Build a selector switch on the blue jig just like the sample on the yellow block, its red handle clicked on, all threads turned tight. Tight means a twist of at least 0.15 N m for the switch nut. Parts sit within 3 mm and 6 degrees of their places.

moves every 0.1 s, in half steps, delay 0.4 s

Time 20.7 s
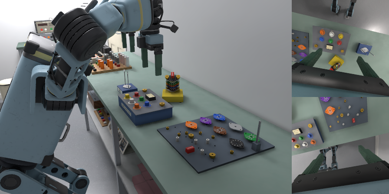C522 R500565465500600501538501407110e459524402 L474563553500600500462500592110e425532607

hold
R500496500 L500496500e506506501
R498484500e492480501 L498484500e517510503
R498468500e488462502 L498468498e521506502
R498456500500500498500e488452502 L498456498500500498500e520494496
R498448498e486450503 L500446498502500498500e515484493
R500448498e489450504 L500448500e510478490
R500456498502500500500e490452502 L498456500e505474493
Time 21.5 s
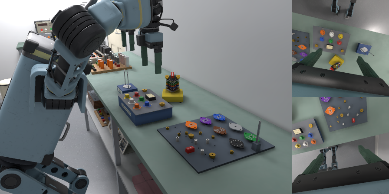C522 R500561465501600501538500407110e457519402 L474559553500600500462500592110e428533608

R500456500e490452500 L498456500e501470494
R498456500e490450502 L500456500e499466492
R498456500500500498500e491448504 L500458498e495462493
R500458500e489448504 L500458498500500498500e491458494
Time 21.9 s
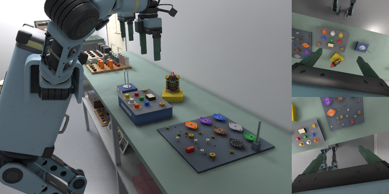C522 R500550465502600501538501407110e455508403 L473548553501600500462500592110e430528606

R500460500e491450504 L500460500e488458492
R500462500e491450506 L500462500e488460490
R502466500500500502500e491450508 L502466500e488462488
R504478501498500502500e496454509 L504478501500500502500e486468490
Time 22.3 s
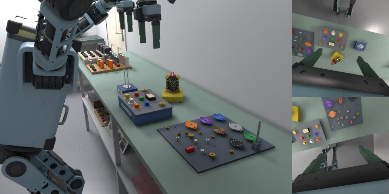C522 R499539465503600502538500407110e452497404 L473537552502600500462500592110e429519604

R507494503498500502500e501470508 L507494503499500504500e491482494
R505504503 L507506503
R502508502
R500498500500500500500
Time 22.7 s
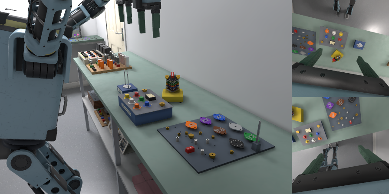C522 R499532465502600501538500407110e451486405 L473530552502600501462500592110e426511602

hold
hold
hold
B501497498
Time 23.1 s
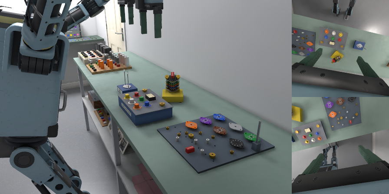C522 R501533466500600501538500407110e452485406 L475531553500600500462500592110e426511601

B502494496
L502498498 B502490494
R501500496 B503487492
B504484491
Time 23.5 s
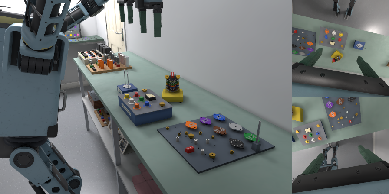C522 R500533465500600500538500407110e452485406 L474531553500600500462500592110e426511601

B505481489
B505477487
B506475485
B506473484
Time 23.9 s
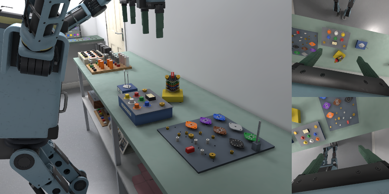C522 R503533458500600501535500407110e453485400 L479531546500600500464500593110e432511595

B507470482
B507468481
B508467480
B508465479
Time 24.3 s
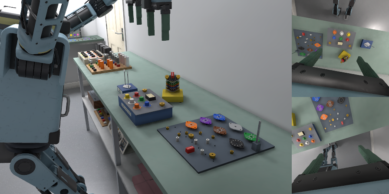C522 R507533443500600501531500405110e454485387 L487531532500600500468500595110e443511584

B508464478
B508463478
B509462478
B509461477
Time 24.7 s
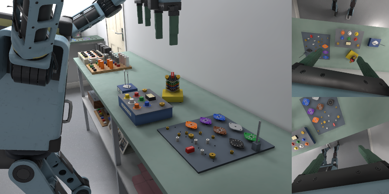C522 R512533423500600501525500403110e456485370 L498531513500600500474500597110e456511567

B509461477
B508462477
B508463478
B508464478
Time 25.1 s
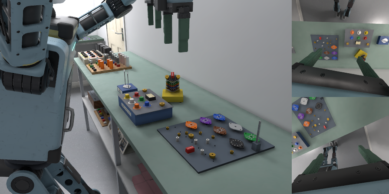C522 R516533399501600501518500402110e456485351 L508531490500600500481500598110e470511547

B508465479
B508466480
B508468481
B507470482
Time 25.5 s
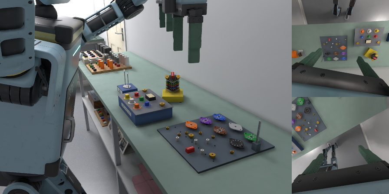C522 R518533375501600501512501401110e455485331 L516531466500600500488500599110e483511526

B506472483
B506474485
B505477487
B505480488
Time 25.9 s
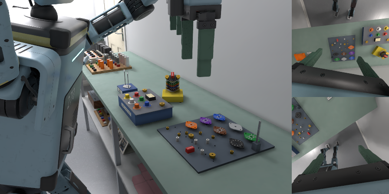C522 R519533355501600501506501400110e453485315 L523531446500600500494500600110e493511508

B504484490
B503487492
B503490494
B502493495
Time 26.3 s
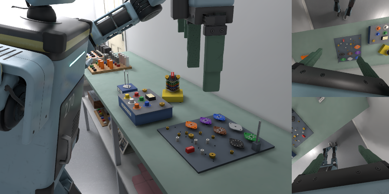C522 R518533340501600501501501400110e451485303 L526531431500600500498500600110e499511494

B501496497
hold
hold
hold
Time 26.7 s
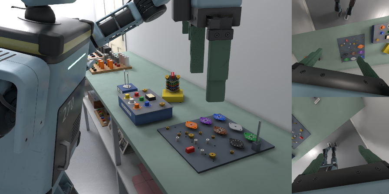C522 R518533333501600501499501400110e450485298 L528531424500600500500500600110e502511488

hold
hold
L502500502500494500460
L503500506498488502460e493488507
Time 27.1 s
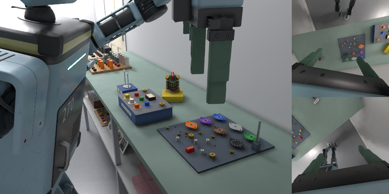C522 R518533333501600500499500400110e450485297 L528531424500600500500500600110e502511487

L506506509496480503460e489482516
L508514511496472503460e488486523
L510520510496466503460e486486525
L510520512494464503465e482478526
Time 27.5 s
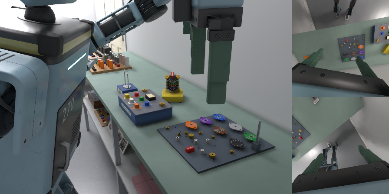C522 R518533333501600500499500400110e450485297 L528531424499600500496500600089e501510488

L510522512495464505500e485488527
L511520514495464505500e496504521
L513522514495464505500e502514520
L512522512494464503500e498510523
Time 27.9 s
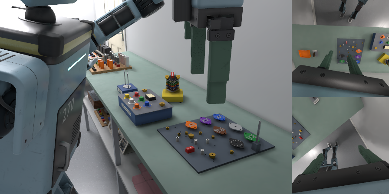C522 R518533333501600501499501400110e450485297 L530535427498600496472503596031e498506493

L510524512496462503500
L510520512496462503500
L510518512494464503500
L513522514495464505500
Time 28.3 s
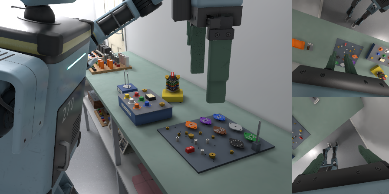C522 R518533333501600500499500400110e450485297 L533540430496600491446505584025e498507498

L513522514495464505500
L513522514494464503500
L512520512494464503500
L512520512496464503500
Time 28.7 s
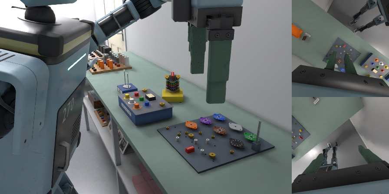C522 R518533333501600501499501400110e450485297 L535544432496599487424506565025e497509502

L512522512496464503500
L513522514494464501500
L513522514494464501500
L513522514494464501500
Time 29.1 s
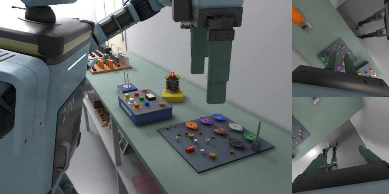C522 R518533333501600500499501400110e450485297 L538549435498598482409506541025e497512507

L513522514496464501500
L515520514496464501500
L515520514494464499500
L513522514494464499500
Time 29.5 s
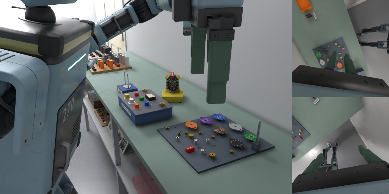C522 R518533333501600500499501400110e450485297 L541554438503598478401506514025e495514512

L513522516496464499500
L513520514496466499500
L510512508498478498500
hold
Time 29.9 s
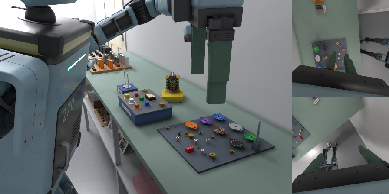C522 R518533333501600501499501400110e450485297 L544559441509597476401506485025e494516516

hold
hold
L505508505498486500500
L512518512496470499500
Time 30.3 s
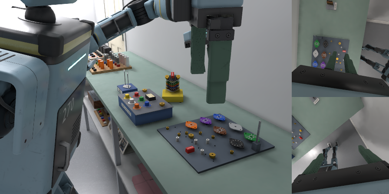C522 R518533333501600500499500400110e450485297 L546562443514596476405506469025e493517518

L513522518495464497500
L515522518495462497500
L515522516495462497500
L515522516495464497500
L513520516497464496500e493494505
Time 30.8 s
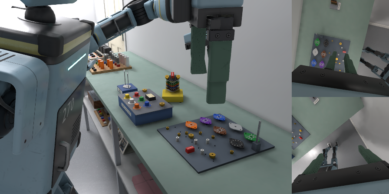C522 R518533333501600500499500400110e450485297 L548564445518596477411506455025e492518520

L513522518497464496500
L515520516497464494500
L513524516497462494500
L515520516497462494500
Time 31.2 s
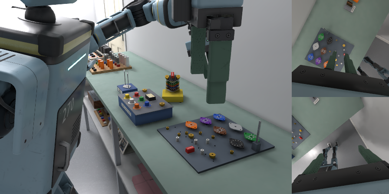C522 R518533333501600500499501400110e450485297 L551569449527594480427506432025e491518522

L513520518497464494500
L513522518497464494500
L513522518497464494500
L513520518497464494500
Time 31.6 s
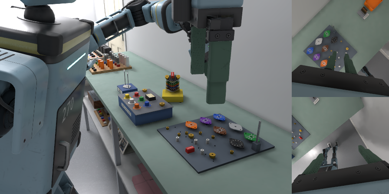C522 R518533333501600500499500400110e450484297 L554574452535593486450506414025e490518522

L513522518497464494500e506498491
L513524518499464494500
L511524518499464494500
L511524518497462494500
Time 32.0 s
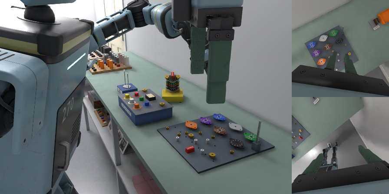C522 R518533333501600500499500400110e450484297 L557579456542591495476506403025e491519522

L511532518497462494500
L513538518497464494500
L511546518497464494500
L509560517497468494500
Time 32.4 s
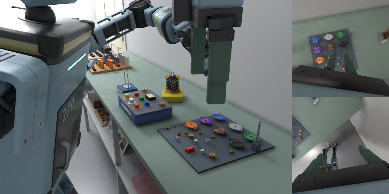C522 R518533333501600500499500400110e450485297 L560584460546589505504504400025e493520519

L508568511499476496500e518526485
L505556505500486498500
L500540502
L498520502
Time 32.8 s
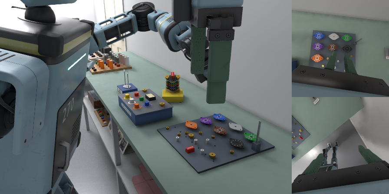C522 R518533333501600500499500400110e450485297 L562593464546587516531501405025e497525517

hold
hold
hold
L500514500
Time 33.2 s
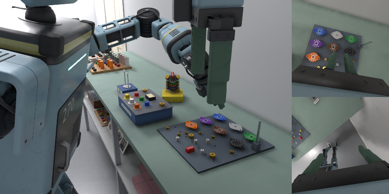C522 R518533333501600500499500400110e450485297 L563605465546587520540500408025e499529515

L498530500
L494552501
L494566503
L492572503e509534492
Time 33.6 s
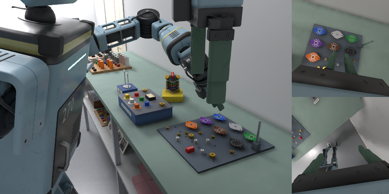C522 R518533333501600500499501400110e450485297 L563606465546587520540500408025e499530515

L494568503e507530493
L494552501
L496536501
L498516500
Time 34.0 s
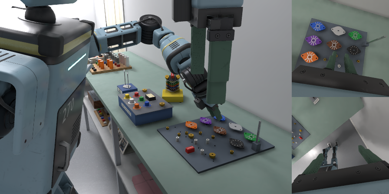C522 R518533333501600500499500400110e450485297 L562619466546587520540500408025e501537514

hold
L500500500
hold
L500502502
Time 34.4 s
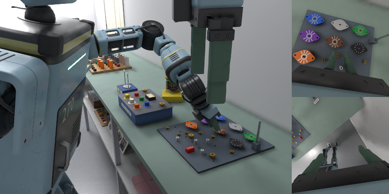C522 R518533333501600500499500400110e450485297 L561628466546587520540500408025e502541512

L500512502
L501524504
L501534506
L501538508
L501534504
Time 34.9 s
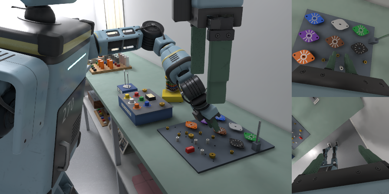C522 R518533333501600500499500400110e450485297 L561629467546587520540500408025e502542513

L500524502
L500512500
L500504500
hold
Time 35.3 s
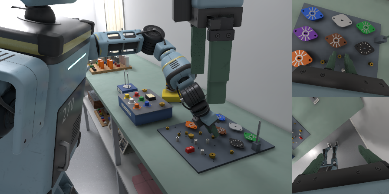C522 R518533333501600500499500400110e450485297 L561636468546587520540500408025e502547512

L500500500500500500483
hold
hold
hold
L500498500e502492498
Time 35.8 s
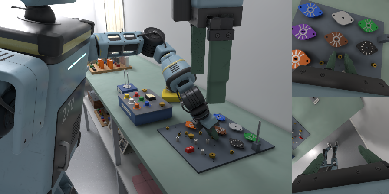C522 R518533333501600500499500400110e450485297 L561638468546587520540500408024e502548512

L500490500
L500478500
L500466500
L498462500
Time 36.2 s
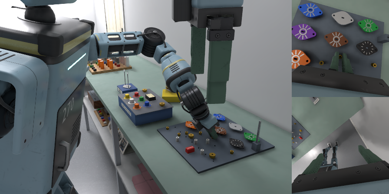C522 R518533333501600500499500400110e450485297 L561638468546587520540500408011e502547511

L500466500
L500476500
hold
L500498500
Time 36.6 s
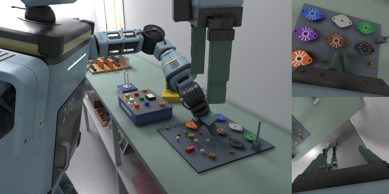C522 R518533333501600500499500400110e450485297 L561632468546587520539500408011e502543513

L500500500
hold
L500498500
L500484500
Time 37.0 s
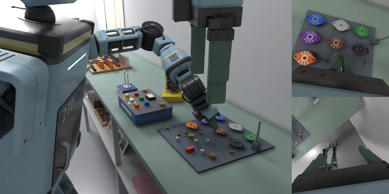C522 R518533333501600500499500400110e450485297 L561628468546587520540500408011e501542514

L498466502e495474505
L494444509
L487428519
L475434543
L461446566
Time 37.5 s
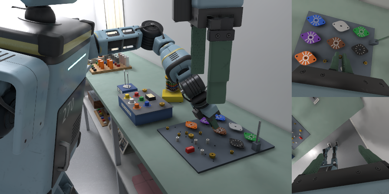C522 R518533333501600500499500400110e450485297 L561624468546587520540500408011e501539514

L452468580e435482577
L449484587e428494576
L449494587500500500500e419520580
L449494587
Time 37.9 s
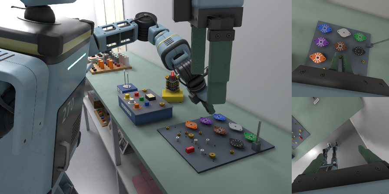C522 R518533333501600501499501400110e450485297 L556610477546587520540500408011e492532525

L447494589
L447494587
L447494587
L447494587
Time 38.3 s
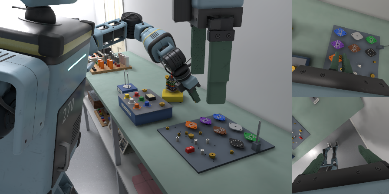C522 R518533333501600501499501400110e450485297 L544608496546587519539500408011e475534543

L444492585
L444492585
L442494586
L442494584
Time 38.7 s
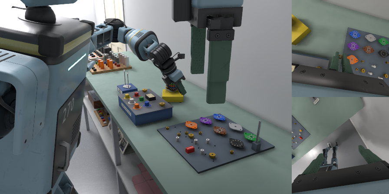C522 R518533333501600501499501400110e450485297 L533606516546587519539500408011e451541555

L442494582
L440494582
L438494582
L438494582
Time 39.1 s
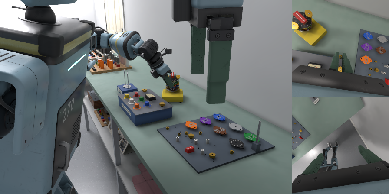C522 R518533333501600501499501400110e450485297 L520604535546587519539500408011e426551558

L437494581
L437492579e430524472
L437492579500502500500e442524472
L437494579e448518473
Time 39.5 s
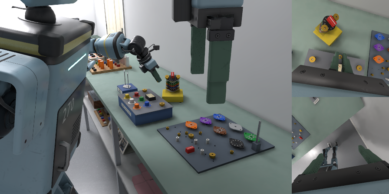C522 R518533333501600501499501400110e450485297 L506603553546587520540500408011e405558555

L435494577e457512475
L435494577e459506477
L437492579e470508481
L435494579
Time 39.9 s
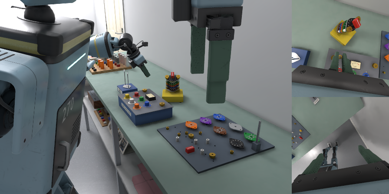C522 R518532333501600501499501400110e450484297 L492601571546587519539500408011e392562549

L435492579
L435494577e488502492
L435494577e495506495
L437492579
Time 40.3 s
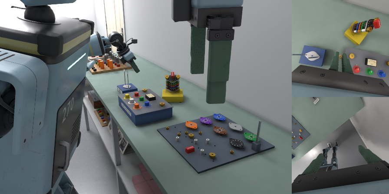C522 R518533333501600501499501400110e450485297 L478600589546587519539500408011e385564544

L442494572
L450496562
L467508541
L483518519
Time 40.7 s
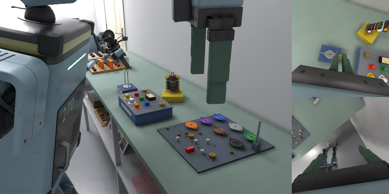C522 R518533333501600501499501400110e450485297 L463598606546587519539500408011e383564544

L493514507
hold
hold
hold
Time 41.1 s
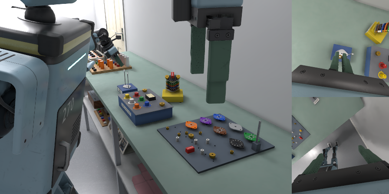C522 R518533333501600501499501400110e450485297 L456600616546587519539500408011e384563545

L502502502
L505504503
L509506504
L509506504
L507506505500498498500e506510501
L507506505
